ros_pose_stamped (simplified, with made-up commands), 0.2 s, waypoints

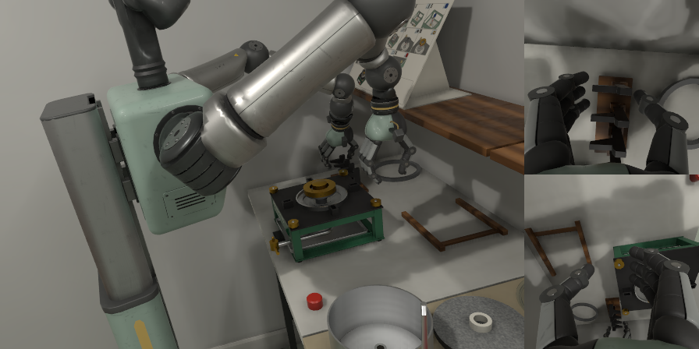R 522 -114 1022, -1 0 -100, -96 27 1, 51, tips 0 -35 145, 23 33 146, 0 34 147, -23 33 147. L 655 347 881, 9 40 -91, 97 -23 0, 71, tips 0 42 145, 23 -40 146, 0 -46 147, -23 -40 147. Base. Camera -45 -879 1448, 29 88 -38, 91 -38 -17
right_pose: {position: {x: 0.5223, y: -0.1135, z: 1.0217}, orientation: {x: 0.606, y: -0.795, z: -0.003, w: 0.001}}
right_gripper: {position: 0.0510}
right_thumb: {thumb_x: 0.0000, thumb_y: -0.0348, thumb_z: 0.1450}
right_index: {index_x: 0.0230, index_y: 0.0331, index_z: 0.1464}
right_middle: {middle_x: 0.0000, middle_y: 0.0339, middle_z: 0.1466}
right_ring: {ring_x: -0.0230, ring_y: 0.0335, ring_z: 0.1468}
left_pose: {position: {x: 0.6551, y: 0.3468, z: 0.8814}, orientation: {x: -0.766, y: -0.609, z: -0.162, w: 0.129}}
left_gripper: {position: 0.0708}
left_thumb: {thumb_x: 0.0000, thumb_y: 0.0421, thumb_z: 0.1449}
left_index: {index_x: 0.0230, index_y: -0.0401, index_z: 0.1462}
left_middle: {middle_x: 0.0000, middle_y: -0.0464, middle_z: 0.1467}
left_ring: {ring_x: -0.0230, ring_y: -0.0404, ring_z: 0.1467}
base: {forward: 0.0000, left: 0.0000, turn_left: 0.000}

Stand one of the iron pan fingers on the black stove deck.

right_pose: {position: {x: 0.5224, y: -0.1133, z: 1.0217}, orientation: {x: 0.606, y: -0.795, z: -0.002, w: 0.001}}
right_gripper: {position: 0.0516}
right_thumb: {thumb_x: 0.0000, thumb_y: -0.0351, thumb_z: 0.1451}
right_index: {index_x: 0.0230, index_y: 0.0330, index_z: 0.1471}
right_middle: {middle_x: 0.0000, middle_y: 0.0336, middle_z: 0.1465}
right_ring: {ring_x: -0.0230, ring_y: 0.0336, ring_z: 0.1461}
left_pose: {position: {x: 0.6525, y: 0.3473, z: 0.8893}, orientation: {x: -0.766, y: -0.609, z: -0.162, w: 0.129}}
left_gripper: {position: 0.0684}
left_thumb: {thumb_x: 0.0000, thumb_y: 0.0426, thumb_z: 0.1449}
left_index: {index_x: 0.0230, index_y: -0.0402, index_z: 0.1462}
left_middle: {middle_x: 0.0000, middle_y: -0.0429, middle_z: 0.1467}
left_ring: {ring_x: -0.0230, ring_y: -0.0405, ring_z: 0.1471}
base: {forward: 0.0001, left: 0.0001, turn_left: 0.000}
